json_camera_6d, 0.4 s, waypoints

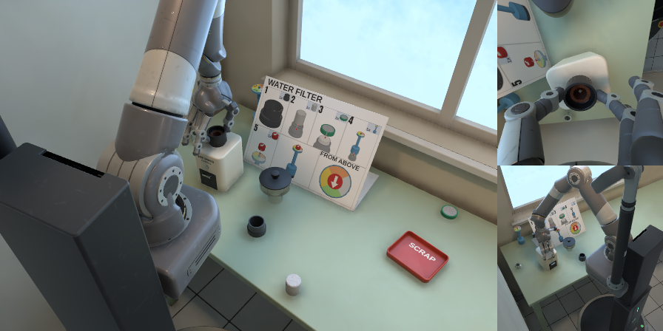R -98 -104 1305, 3 74 68, -78 44 -44, 53, tips 0 -39 176, 30 94 176, 0 37 178, -30 94 176. Base. Camera 993, -4 -74 -68
{"arm": {"position": [-0.098, -0.104, 1.305], "rotation": [0.626, 0.511, -0.589, -0.779, 0.444, -0.443], "gripper": 0.053, "thumb": [0.000, -0.039, 0.176], "index": [0.030, 0.094, 0.176], "middle": [0.000, 0.037, 0.178], "ring": [-0.030, 0.094, 0.176]}, "base": [0.000, 0.000, 0.000]}

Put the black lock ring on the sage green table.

{"arm": {"position": [-0.098, -0.105, 1.303], "rotation": [0.758, 0.421, -0.499, -0.651, 0.529, -0.544], "gripper": 0.038, "thumb": [0.000, -0.023, 0.172], "index": [0.030, 0.094, 0.176], "middle": [0.000, 0.013, 0.171], "ring": [-0.030, 0.094, 0.176]}, "base": [0.000, 0.000, 0.000]}
